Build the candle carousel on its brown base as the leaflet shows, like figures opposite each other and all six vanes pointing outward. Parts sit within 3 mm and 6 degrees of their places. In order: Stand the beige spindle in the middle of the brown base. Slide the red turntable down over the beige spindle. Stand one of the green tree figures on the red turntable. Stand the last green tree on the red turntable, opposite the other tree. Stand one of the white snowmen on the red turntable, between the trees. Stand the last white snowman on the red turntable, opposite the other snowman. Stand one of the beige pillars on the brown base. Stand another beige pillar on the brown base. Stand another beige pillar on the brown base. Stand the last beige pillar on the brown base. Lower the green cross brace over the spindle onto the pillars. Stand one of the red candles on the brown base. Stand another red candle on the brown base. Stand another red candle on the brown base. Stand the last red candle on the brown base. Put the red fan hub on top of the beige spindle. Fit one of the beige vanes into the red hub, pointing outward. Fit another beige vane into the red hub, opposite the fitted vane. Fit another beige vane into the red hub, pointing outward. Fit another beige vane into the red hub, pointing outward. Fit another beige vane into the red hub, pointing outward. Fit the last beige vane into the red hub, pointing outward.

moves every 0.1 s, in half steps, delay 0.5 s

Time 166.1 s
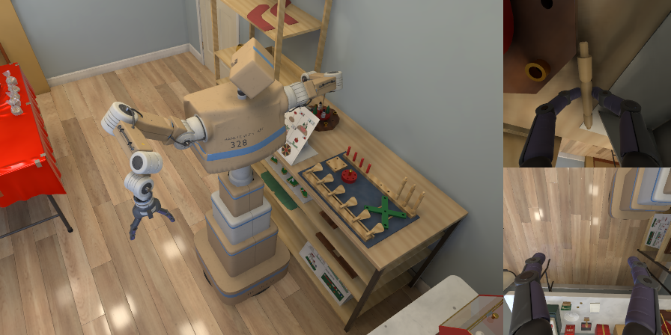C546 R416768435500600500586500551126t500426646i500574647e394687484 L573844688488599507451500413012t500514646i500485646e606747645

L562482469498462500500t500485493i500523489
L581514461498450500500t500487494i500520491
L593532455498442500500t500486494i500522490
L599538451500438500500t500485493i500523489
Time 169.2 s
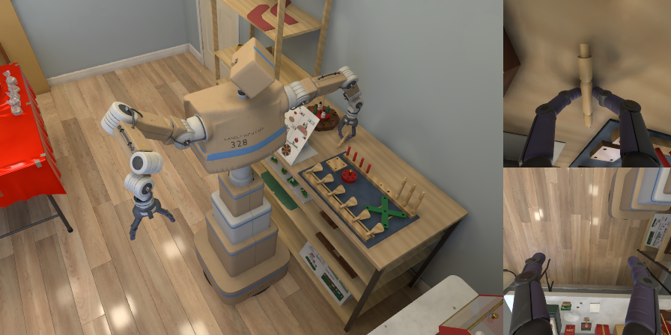C546 R416768435500600500586500551126t500426646i500574647e394686484 L642849653493599489583500444013t500514646i500485646e616736632

L498500502
L498498502
hold
hold
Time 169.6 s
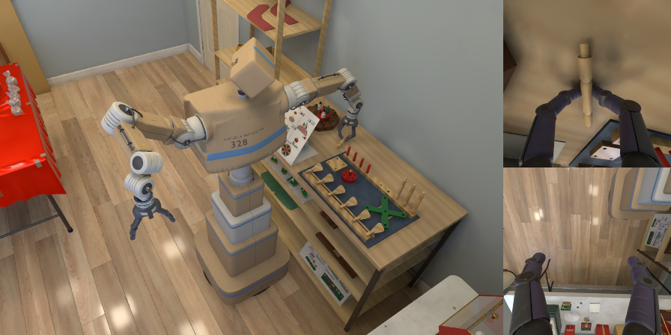C546 R416768435500600500586500551126t500426646i500574647e394686484 L642850653491599487583500444013t500514646i500485646e616740633

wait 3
Lt500495498i500508497
Lt500499499i500502499
Lt500501500i500499500
Lt500503500i500497500
L498496500t500506500i500495500
Lt500510500i500491500
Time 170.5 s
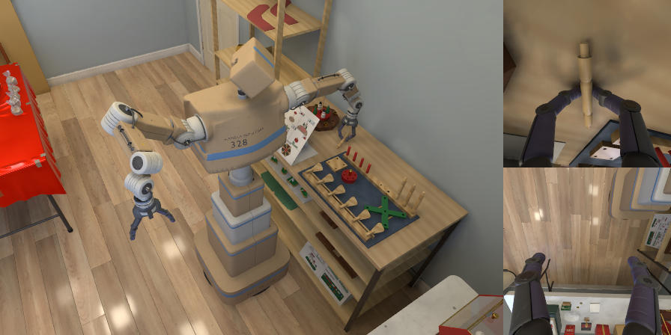C546 R416768435500600500586500551126t500426646i500574647e394686484 L642850653492599486583499444013t500514646i500485646e615741634

Li500493500
Lt500504500i500496500
hold
hold
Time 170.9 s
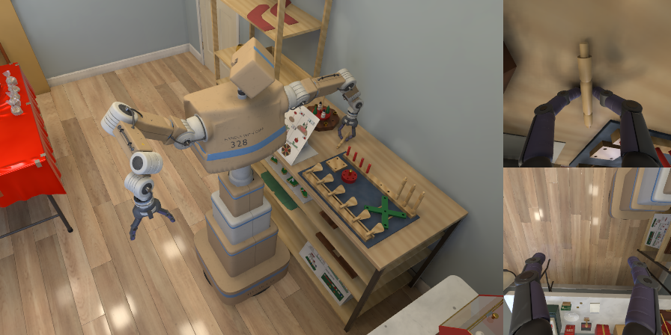C546 R416768435500600500586500551126t500426646i500574647e394686484 L642850653491599486583499444017t500516646i500483646e615741634

hold
L498494500
L498488502
L498480504
L500474504
L500470504
L500466506
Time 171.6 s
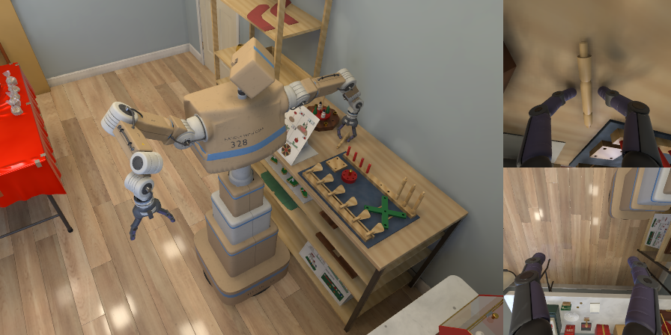C546 R416768435500600500586500551126t500426646i500574647e394686484 L642850653491599486583499444033t500525646i500476646e615740634

L500468506
L500472504
L498480502
L498488502
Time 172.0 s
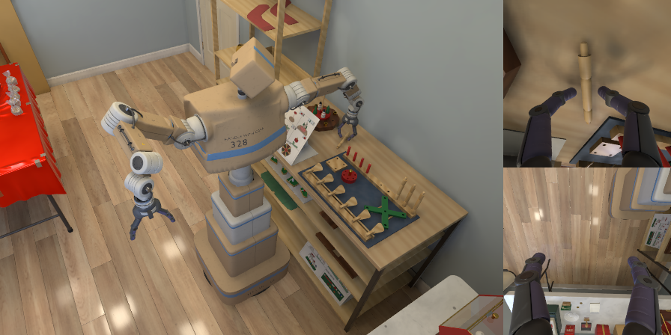C546 R416768435500600500586500551126t500426646i500574647e394686484 L642847653492599486583499444033t500525646i500476646e616738633

L498492502
hold
hold
L498496500
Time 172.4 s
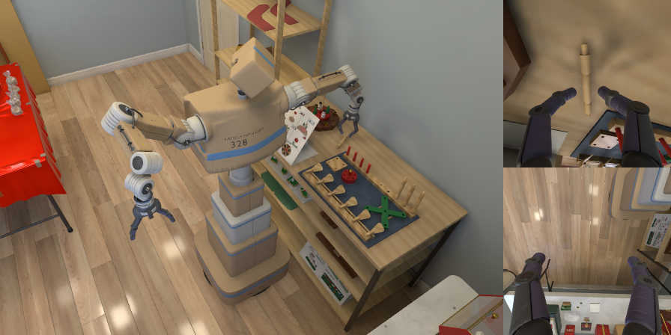C546 R416768435500600500586500551126t500426646i500574647e394686484 L643841654492599486583499444033t500525646i500476646e617734632

hold
hold
hold
L498496498504500496500
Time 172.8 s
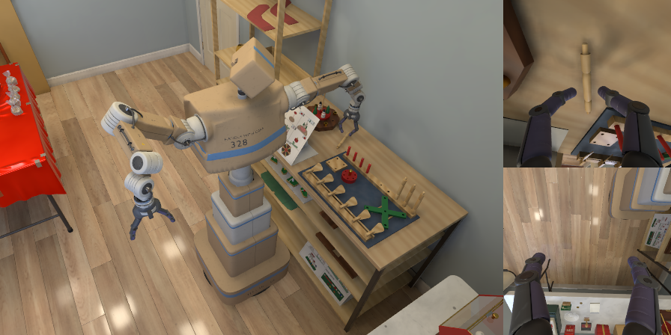C546 R416768435500600500586500551126t500426646i500574647e394686484 L643840654491599486583499444033t500525646i500476646e617733632

L494494492512498492500
L488492484522498486500
L482492476532500480500
L478494470542500473500
L474498468548500471500
L469504466550498469500
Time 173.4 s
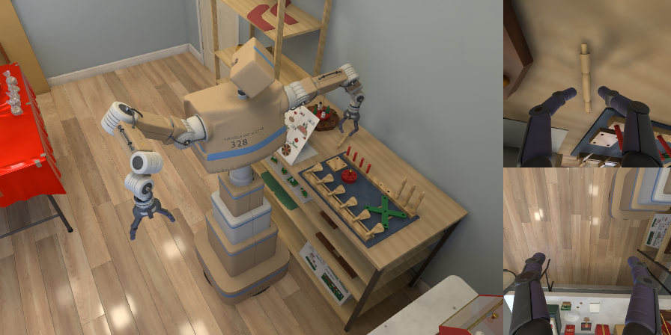C546 R416768435500600500586500551126t500426646i500574647e394686484 L643840654493599488583499444033t500525646i500476646e617732631

L472508468550498469500
L478512470544500473500
L482512472538502475500
L490510482528500482500
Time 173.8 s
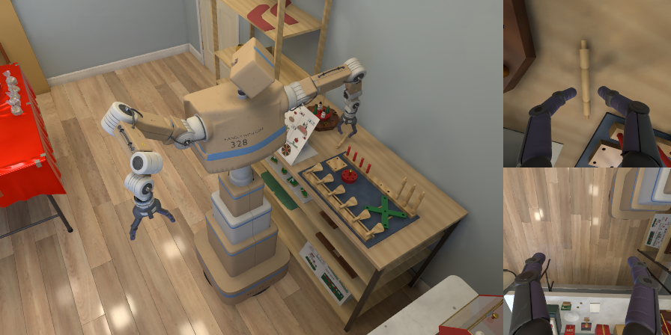C546 R416768435500600500586500551126t500426646i500574647e394686484 L640839649509599511583499444033t500525646i500476646e620720622

L496504492516498488500
L496502498508498494500
L496502500504498496500
hold
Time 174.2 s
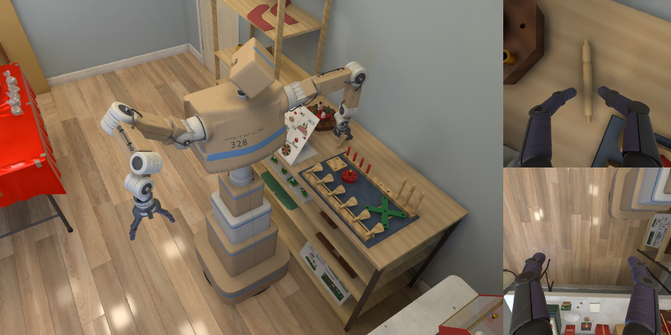C546 R416768435500600500586500551126t500426646i500574647e394686484 L635841644528587542583500444033t500525646i500476646e622722619

hold
L498498502
hold
hold
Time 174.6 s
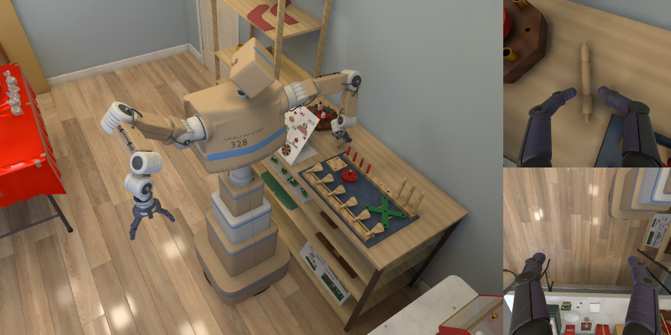C546 R416768435500600500586500551126t500426646i500574647e394686484 L634842641534580550583500444033t500525646i500476646e620734625

hold
hold
L498498502
L498498504
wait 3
L500504504502500500500
L502510508
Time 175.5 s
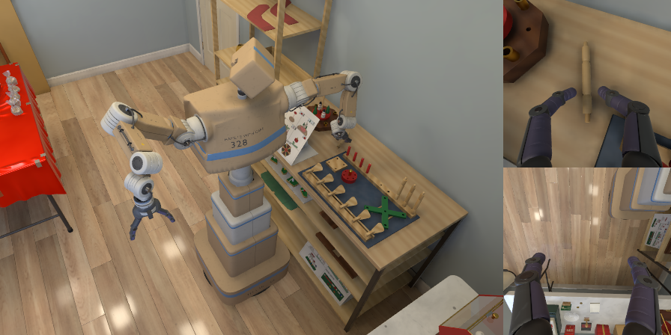C546 R416768435500600500586500551126t500426646i500574647e394686484 L634842642534579551583500445033t500525646i500476646e620736626

L506518516
L510524520
L512526522
L510524520
L506518514
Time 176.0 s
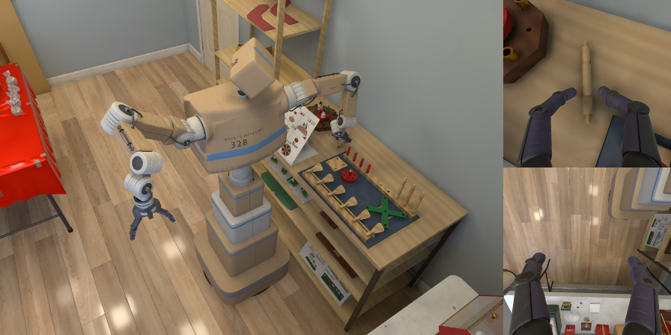C546 R416768435500600500586500551126t500426646i500574647e394686484 L634843642534579551583500445033t500525646i500476646e619736627

L502510508
L502504504
hold
Lt500499500i500503500
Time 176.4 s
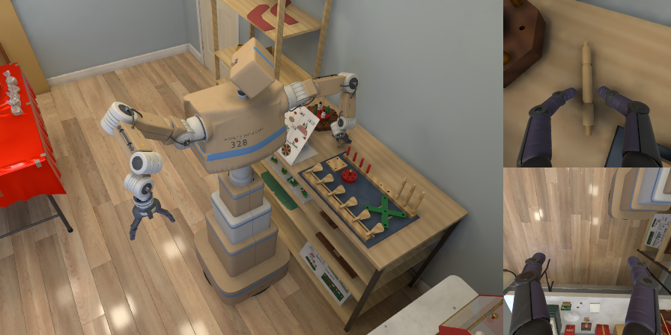C546 R416768435500600500586500551126t500426646i500574647e394686484 L637848645534579552583501445033t500525646i500476646e618740629

L498500504500500500500t500495499i500508498
Lt500493498i500511497
Lt500492498i500512497
Lt500488496i500516494
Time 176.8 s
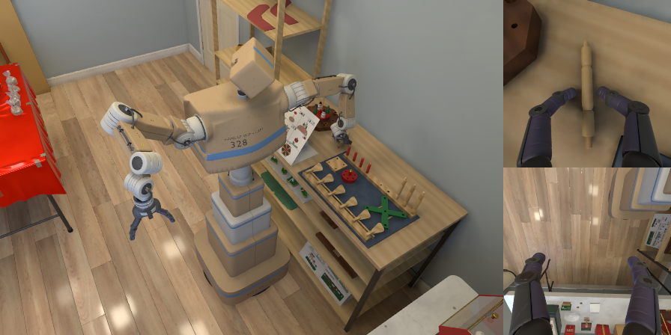C546 R416768435500600500586500551126t500426646i500574647e394686484 L638850647534579551583500445032t500524645i500476646e617742631

Lt500488496i500516494
Lt500493499i500508498
Lt500497500i500503500
hold
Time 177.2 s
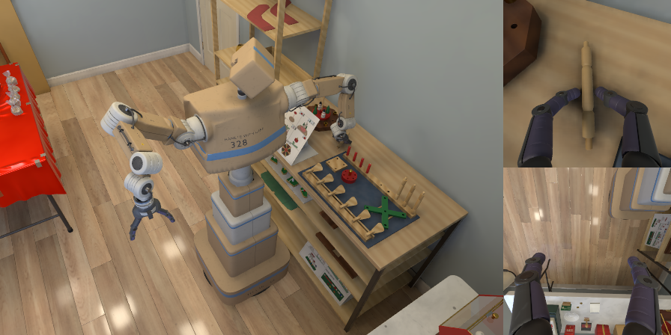C546 R416768435500600500586500551126t500426646i500574647e394686484 L638851648534579551583500444019t500519644i500484644e617742631

Lt500499499i500502499
Lt500500499i500501499
Lt500503499i500499499
Lt500503500i500498500
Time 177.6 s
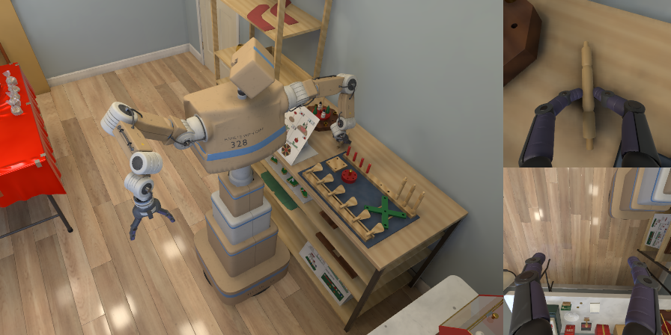C546 R416768435500600500586500551126t500426646i500574647e394686484 L638851647534579551583500445013t500516644i500487644e617742631

Li500498500
hold
Lt500502501
hold
hold
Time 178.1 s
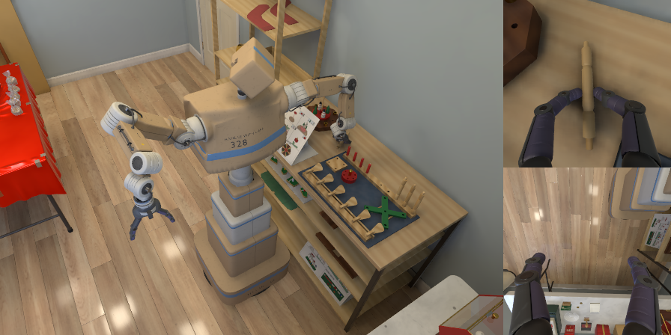C546 R416768435500600500586500551126t500426646i500574647e394686484 L638851648534579552583500445016t500518644i500485644e617742631

Lt500502500
hold
Lt500502500
L498492502
L498484502
L496474498i500497501
L494466490t500501501i500495501
L490464484t500502502i500494502
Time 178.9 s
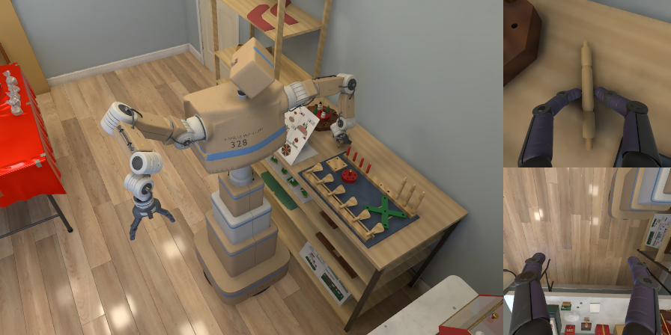C546 R416768435500600500586500551126t500426646i500574647e394686484 L638851648534579551583500445020t500520644i500483644e617742631

L486470478
L486480478t500502501i500497501
L490490484
L492496492
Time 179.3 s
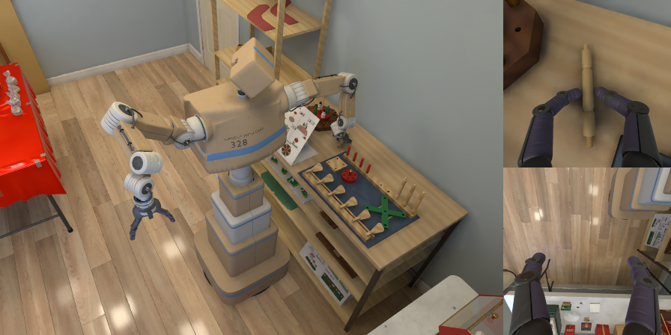C546 R416768435500600500586500551126t500426646i500574647e394686484 L637848647534579551583500444022t500521644i500483644e618739629

L496498496
L498498498
L498498500
hold
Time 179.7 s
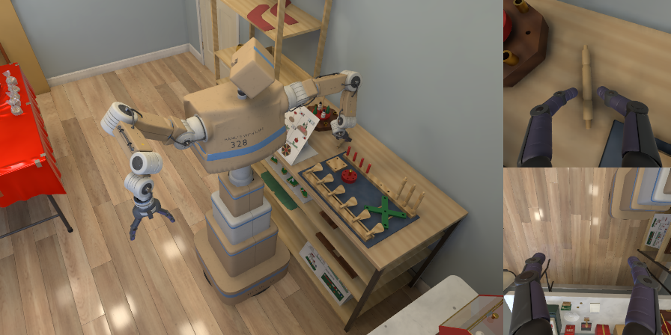C546 R416768435500600500586500551126t500426646i500574647e394686484 L635842643534579551583500444029t500524646i500478646e620735626

hold
hold
L500504504
L502510510
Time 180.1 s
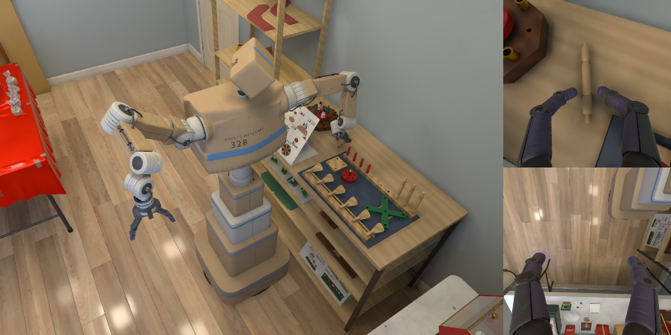C546 R416768435500600500586500551126t500426646i500574647e394686484 L634842642534579551583500444031t500524646i500477646e619737627

L506518516
L508524520
L510526520
L510524520
L506518516
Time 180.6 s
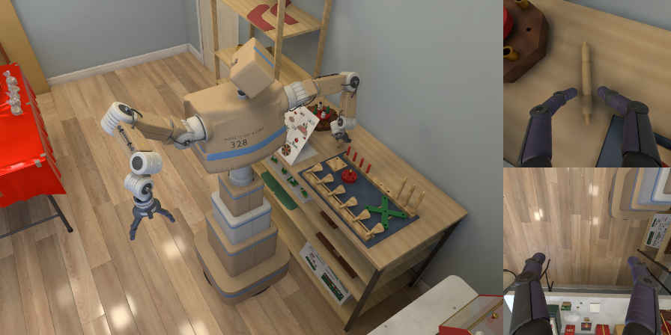C546 R416768435500600500586500551126t500426646i500574647e394686484 L634843642534579552583500445031t500524646i500477646e619737627

L504510510
hold
L498502502
hold
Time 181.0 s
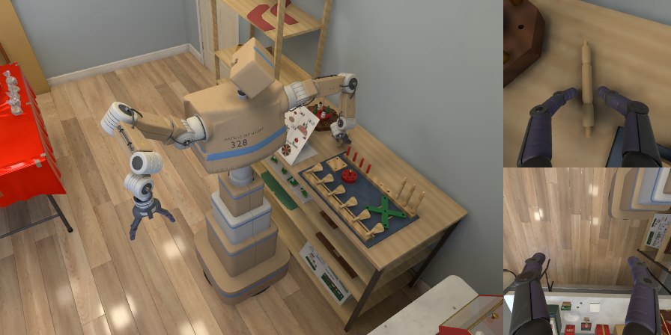C546 R416768435500600500586500551126t500426646i500574647e394686484 L637848646534579552583500445031t500524646i500477646e618740630

hold
Lt500496501i500504501
hold
Lt500495500
